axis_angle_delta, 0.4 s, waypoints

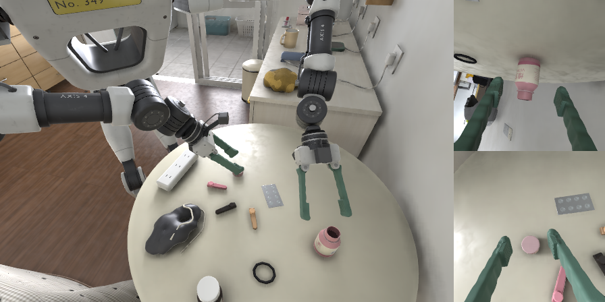R 493 201 61, 20 61 -77, 95 -32 0, 59. L 766 293 78, 73 -34 -59, 42 91 0, 84. Camera 912 -49 570, -64 34 -69, 49 87 -2

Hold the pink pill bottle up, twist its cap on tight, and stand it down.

right position: 0.2 1.3 -3.6; rotation: -0.13 0.80 0.58 0.1
left position: 5.9 -3.3 -4.7; rotation: -0.02 0.77 0.63 0.1
